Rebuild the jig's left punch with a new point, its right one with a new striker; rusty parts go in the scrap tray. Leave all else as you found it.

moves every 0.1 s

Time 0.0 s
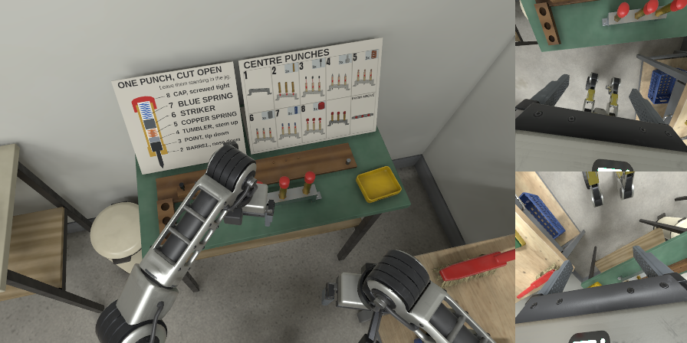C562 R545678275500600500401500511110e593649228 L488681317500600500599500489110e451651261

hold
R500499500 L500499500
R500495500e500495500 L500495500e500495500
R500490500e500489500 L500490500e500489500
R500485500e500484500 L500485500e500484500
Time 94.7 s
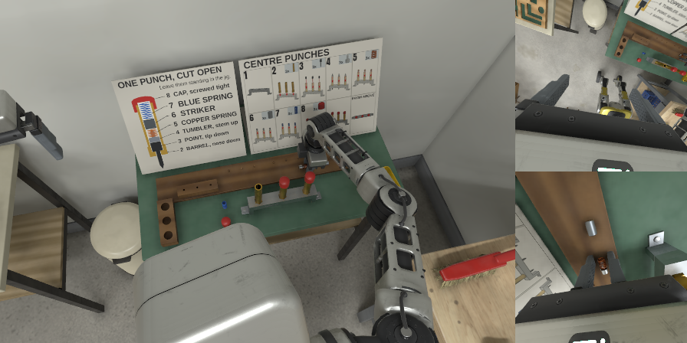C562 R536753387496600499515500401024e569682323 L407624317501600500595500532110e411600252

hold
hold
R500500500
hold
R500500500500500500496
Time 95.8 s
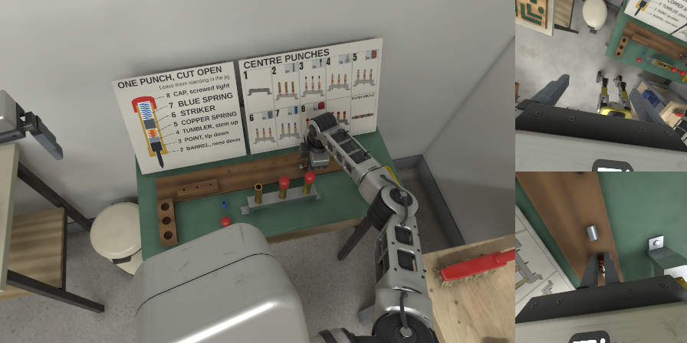C562 R538753387496600499515500401012e569682323 L407624317501600500595500532110e411600252

R513500501
R510500501
hold
R501499501500500500512
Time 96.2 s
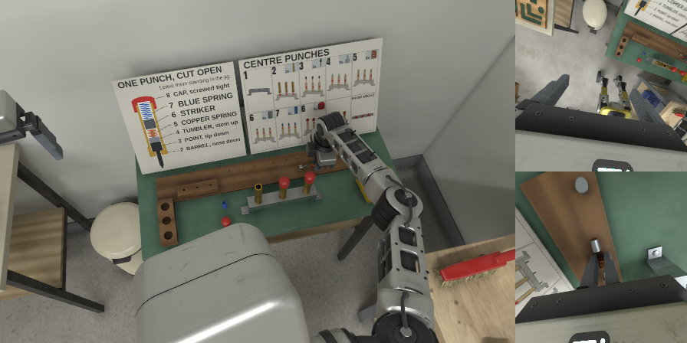C562 R543753388496600499515500401012e571682323 L407624317501600500595500532110e411600252

hold
hold
hold
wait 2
R494500499
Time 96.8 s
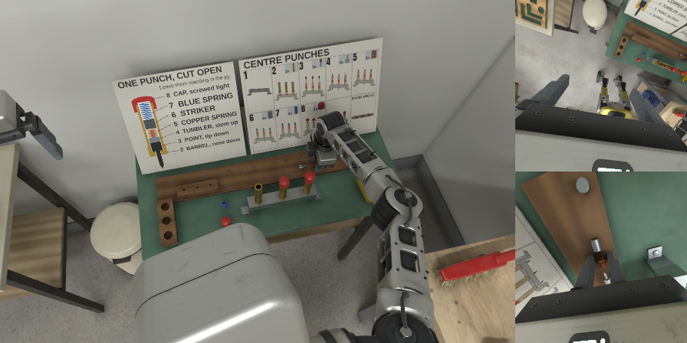C562 R543752388496600499515500401024e571682323 L407624317501600500595500532110e411600252

R489500498500500500492
R485501498
R485501498
R488501498
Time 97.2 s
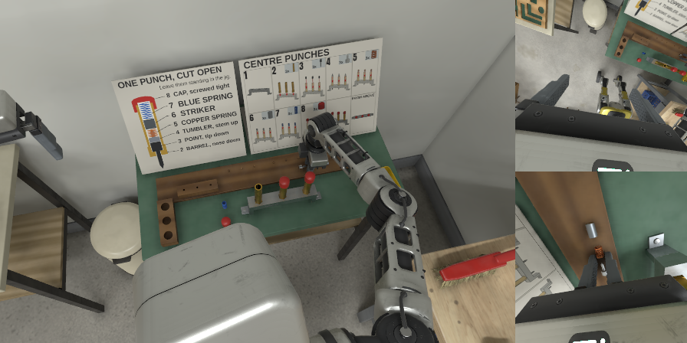C562 R537753387496600499515500401016e569682323 L407624317501600500595500532110e411600252

R492501499
R496501499
hold
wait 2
R500501500500500500484
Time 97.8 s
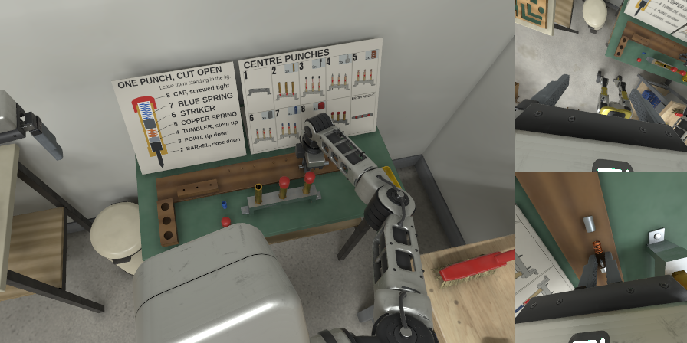C562 R535753386496600499515500401016e568682323 L407624317501600500595500532110e411600252

hold
hold
hold
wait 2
R500495500
